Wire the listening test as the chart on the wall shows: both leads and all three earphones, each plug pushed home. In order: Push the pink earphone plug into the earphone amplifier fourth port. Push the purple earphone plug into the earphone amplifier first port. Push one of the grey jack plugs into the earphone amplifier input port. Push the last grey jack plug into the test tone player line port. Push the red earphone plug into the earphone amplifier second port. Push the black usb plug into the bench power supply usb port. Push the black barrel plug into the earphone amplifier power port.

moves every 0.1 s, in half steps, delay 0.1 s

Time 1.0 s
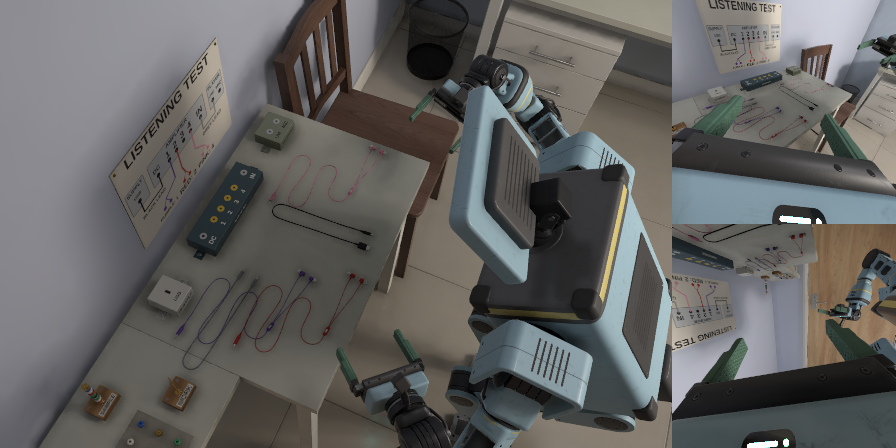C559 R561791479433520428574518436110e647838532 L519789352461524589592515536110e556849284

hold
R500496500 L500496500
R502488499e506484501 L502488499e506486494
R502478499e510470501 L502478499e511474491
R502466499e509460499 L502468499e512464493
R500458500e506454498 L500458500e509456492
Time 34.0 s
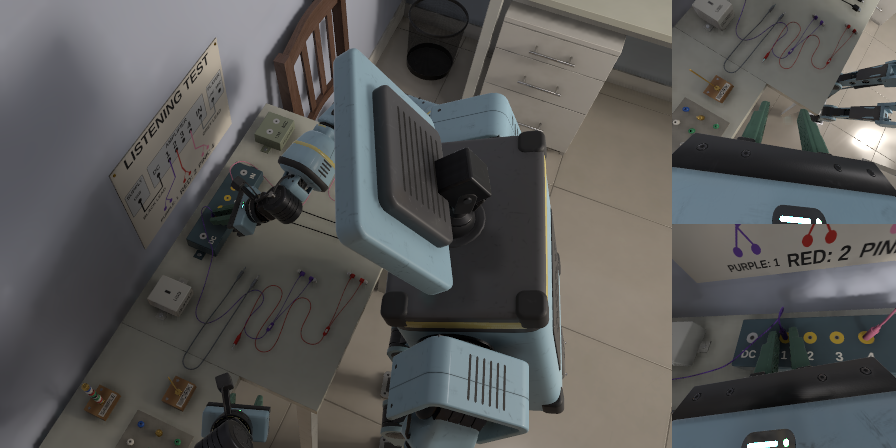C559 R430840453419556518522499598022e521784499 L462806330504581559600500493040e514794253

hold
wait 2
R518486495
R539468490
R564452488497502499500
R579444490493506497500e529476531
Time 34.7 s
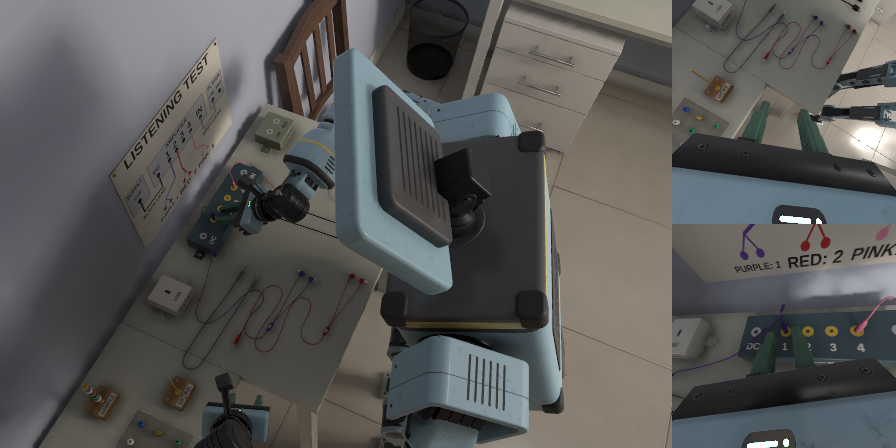C559 R438833451419556518522500598022e525783502 L462806330504581559600500493040e514794253

R576450497478518488500e523472528
R563462503463530476500
R552472503455538470500
R543476504452540469500
R538482504452540469500
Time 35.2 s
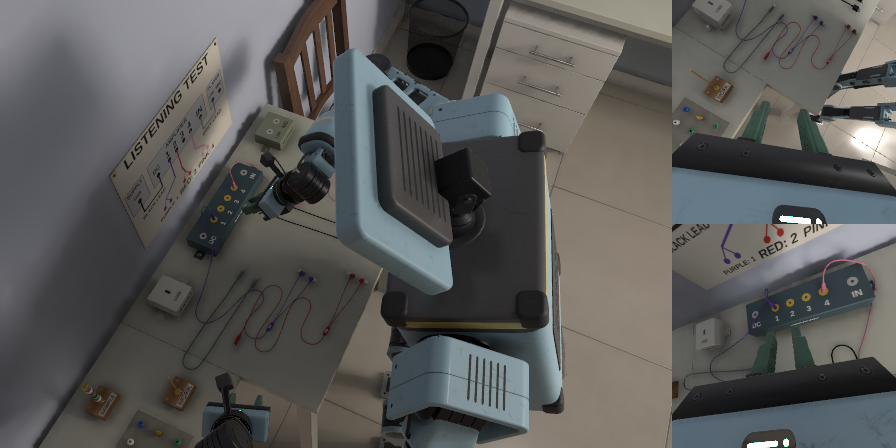C559 R455823451437576515549523584022e530777508 L462806330504581559600500493040e514794253

R535484504452540469500
R533484503452540469500
R532482501453540471500e521480518
R532482501453540471500
R532480501453540471500
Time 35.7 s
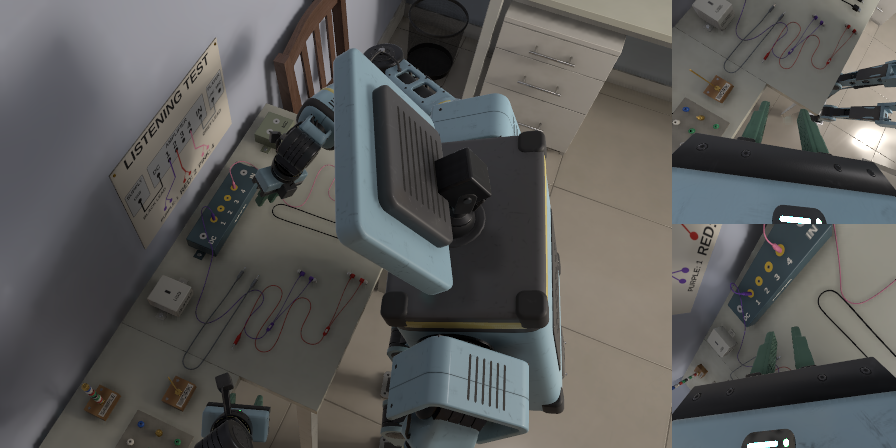C559 R465818452464593494583535544022e535772512 L462806330504581559600500493040e514794253

R532480501452538469500
R532478501450538470500
R533474500451538472500
R536470501453538471500
R537466503456538471500
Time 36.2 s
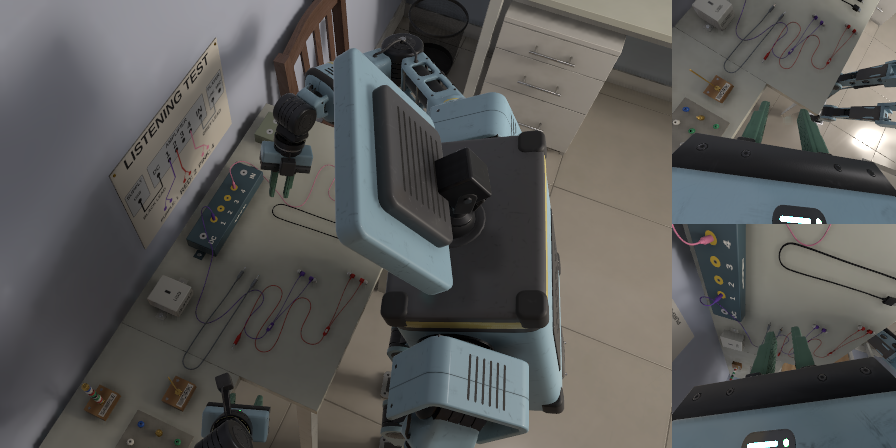C559 R474811452482590461598518497022e547769518 L462806330504581559600500493040e514794253

R538464504458534475500
R538466507469524482500
R531472509483514487500
R519484504
R507494500497500499500
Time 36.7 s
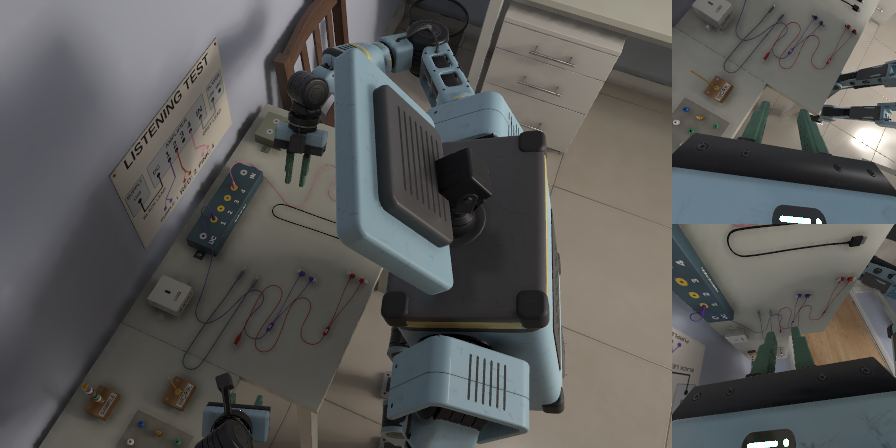C559 R482803454485581443597500475022e558764521 L462806330504581559600500493040e514794253

hold
hold
hold
B500497498
B499492494
B498487490
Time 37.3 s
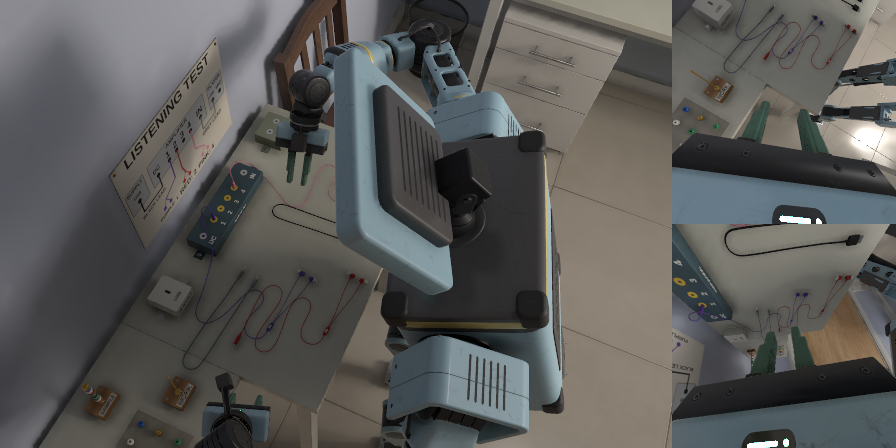C559 R483803454485581443597500475022e560764523 L462806331504581559600500492040e513794255

B497482487
B497477483
B496473480
B496470477
B495467476
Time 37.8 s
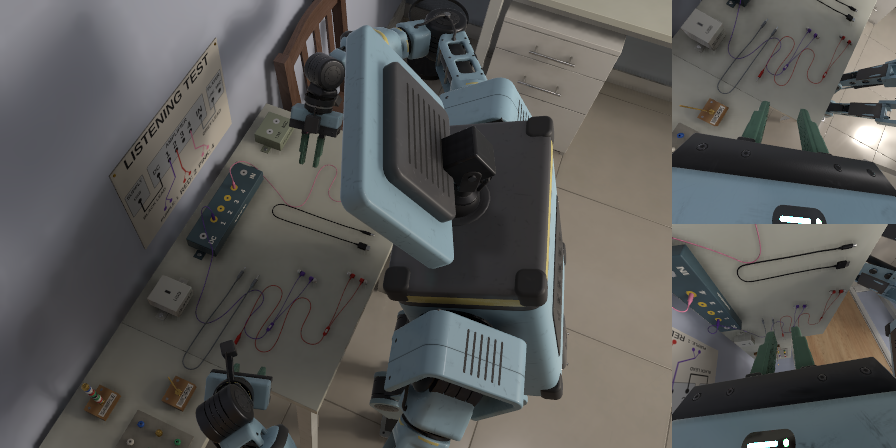C559 R492803471482581444595500469022e574764536 L463806350508581558599500486040e509794272

B495465475
B495464474
B495465473
B494465474
R499500498 B495467475
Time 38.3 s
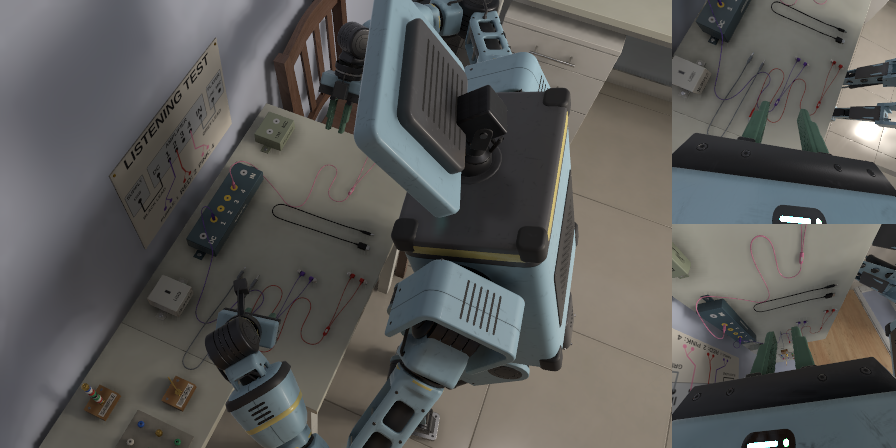C559 R508803497476581446592500460022e597764553 L468806379514581557597500476040e506794297

B495469477
B496472479
B497476482
B497481486
B498486489
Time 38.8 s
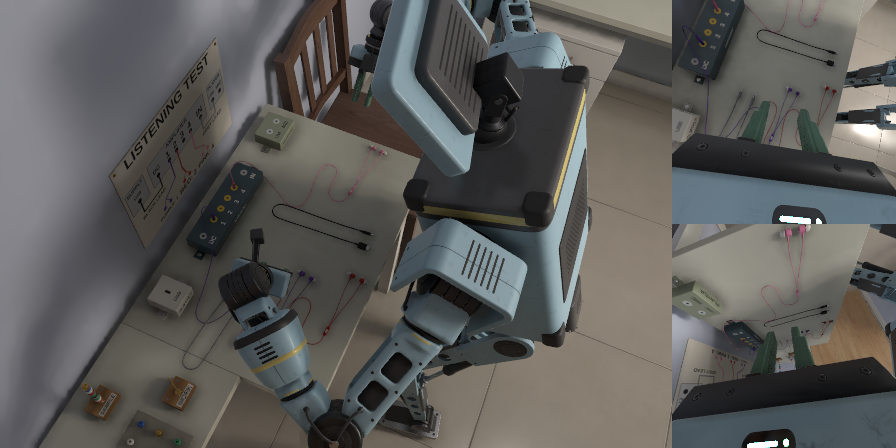C559 R523803517472581448588500453022e615764565 L474806402518581556595500469040e505794316

B499491493
hold
hold
hold
hold
